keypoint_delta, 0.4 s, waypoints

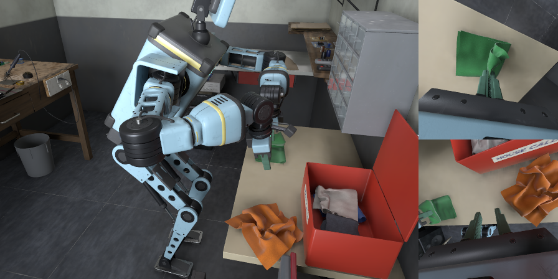R 180 520 793, 26 94 19, -16 24 -96, 30. L 253 594 1085, 16 96 22, 9 -23 97, 3. Base. Camera 672, 0 49 87, 100 0 0

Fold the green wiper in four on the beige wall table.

R500500500 L499513477500496509501496518 B500500500
